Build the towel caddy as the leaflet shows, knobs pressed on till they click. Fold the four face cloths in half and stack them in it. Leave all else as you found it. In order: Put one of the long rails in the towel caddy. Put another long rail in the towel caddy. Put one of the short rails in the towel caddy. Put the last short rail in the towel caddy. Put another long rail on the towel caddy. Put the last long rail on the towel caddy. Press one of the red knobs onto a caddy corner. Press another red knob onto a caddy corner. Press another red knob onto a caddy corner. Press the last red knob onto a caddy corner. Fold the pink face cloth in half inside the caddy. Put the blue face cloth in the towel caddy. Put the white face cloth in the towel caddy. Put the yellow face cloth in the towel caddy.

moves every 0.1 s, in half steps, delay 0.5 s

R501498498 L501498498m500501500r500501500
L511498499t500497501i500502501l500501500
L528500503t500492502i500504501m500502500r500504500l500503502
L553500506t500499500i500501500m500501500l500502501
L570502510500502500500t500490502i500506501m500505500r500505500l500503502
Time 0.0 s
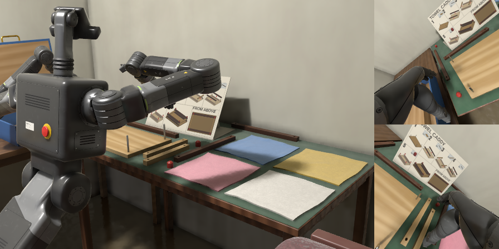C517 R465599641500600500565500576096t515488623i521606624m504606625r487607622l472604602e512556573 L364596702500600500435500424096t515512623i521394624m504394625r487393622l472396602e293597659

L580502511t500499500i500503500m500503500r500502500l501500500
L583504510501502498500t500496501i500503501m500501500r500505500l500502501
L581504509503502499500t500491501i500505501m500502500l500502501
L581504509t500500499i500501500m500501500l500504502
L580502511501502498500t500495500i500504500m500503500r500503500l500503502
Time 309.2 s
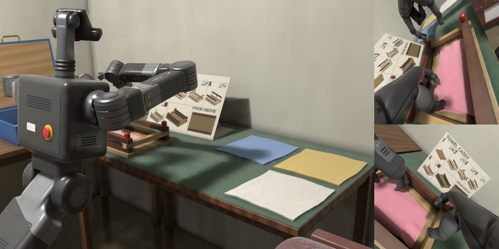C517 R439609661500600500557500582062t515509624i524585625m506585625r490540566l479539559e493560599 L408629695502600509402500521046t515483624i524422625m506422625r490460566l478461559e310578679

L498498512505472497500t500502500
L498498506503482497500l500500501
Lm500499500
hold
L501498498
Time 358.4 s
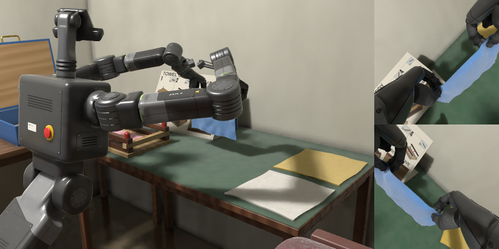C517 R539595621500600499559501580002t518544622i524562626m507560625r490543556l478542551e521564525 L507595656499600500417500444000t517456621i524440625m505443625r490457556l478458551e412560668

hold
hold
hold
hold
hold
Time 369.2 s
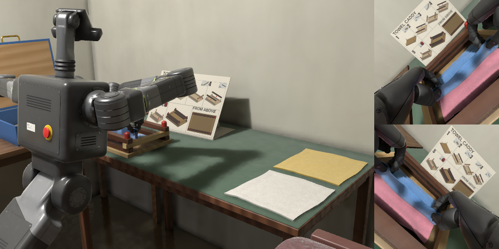C517 R438627658505600507556492582001t519544622i525561626m507560625r490543556l478542551e492566601 L404627691507600505419509442000t516456621i524440625m505443625r490457556l478458551e302576672

R495506490 L494506492
R494506492501500498500 L495506490
R494506492 L494504492
R496504492 L494504494
R497502495
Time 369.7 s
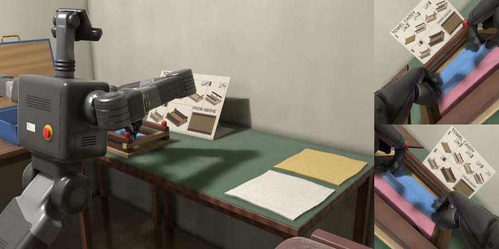C517 R436629656505600508556491582001t519544622i525561626m507560625r490543556l478542551e491567602 L402629689508600505419509442000t516456621i524440625m505443625r490457556l478458551e300576671

hold
hold
hold
L501500498
R501502496t500521490 L501502498
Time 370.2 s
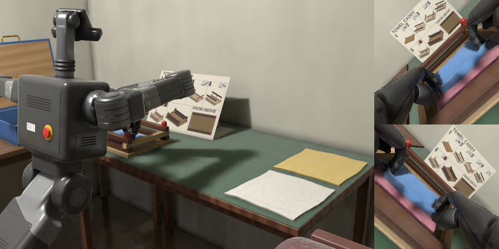C517 R435631655506599508556490582001t519544622i525561626m507560625r490543556l478542551e490568603 L401631688508599506419510442000t516456621i524440625m505443625r490457556l478458551e299576670

Rt499514494i497487496m499489496r500499502l500499501 Lt501487495i498512496m500509496r500501502l500501501
R501504498t497500500i498494498m499496498r500497506l501498506 L499502497t500501500i499504498m501502499r500501503l501501502
Rt497488502i499501499m499503500r500498507l501498505 Lt499512503i500497500m501495501r500502508l501502507
Rt497486502i499502499m499504500r500499505l501499507 Lt498514503i500497500m501494501r500502507
R499498496t497487502 Lt498514502i500497500m500494500l500501505
Rt498493501m500502500r500500502l500499502 Lt499507501m500497500r500501503l500501502
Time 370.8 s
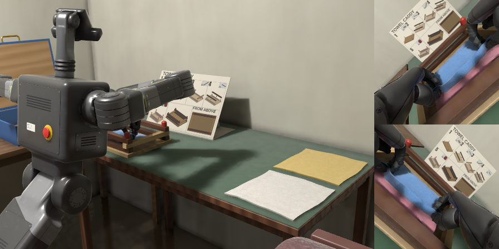C517 R434632655506599508556490582001t519544622i525561626m507560625r490543556l478542551e490568603 L401632688508599506419510442000t516456621i524440625m505443625r490457556l478458551e299576670

Rt500499500r500500502l500500501 Lt500501500
Rt500499500i500503501m500502500r500500502 Lt500501500i500498500m500498500l500500501
Rt500498499i500504500m500503500r500500502 Lt500502500i500497500m500497500
Rt500498500 Lt500502500i500497500
Rr500499501
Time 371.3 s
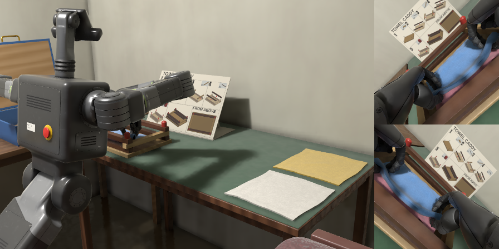C517 R434633655506599508556490582019t515529625i523563625m506563625r490541563l479539559e490569603 L401633688508600506419510442019t515471625i524437625m506437625r490460564l479461558e299576669

Rt500498500i500502500m500503500 Lt500502500i500498500m500498500
Rt500497500i500503500m500504500 Lt500503500i500497500m500497500
Li500497500
hold
Rt500498500i500502500m500501500 Lt500502500i500498500m500498500
hold
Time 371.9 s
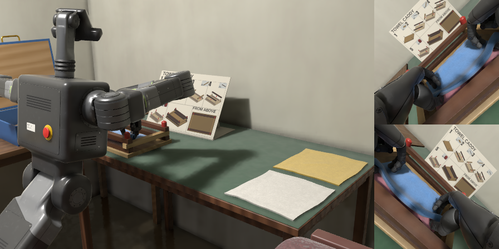C517 R434633655506599508556490582025t515527624i523567625m506566625r490540566l479539559e490569603 L401632688508599506419510442025t515473625i524433625m506433625r490460566l478461560e299576669

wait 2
R501496498 L501496498
R501488498 L501488498
R501480498t501498500i500502500m500502500 L501480498t500502500i500498500m500498500
R501476498499500502500 L501476498
R501476498t500497500i500502500m500503500 L501476496499500502500t500502500
R501476496t500497500i500502500m500503500 L501474498t500503500i500497500m500497500
R501474498497500501500t500497500i500502500m500503500 L501474498497500501500i500498500m500498500
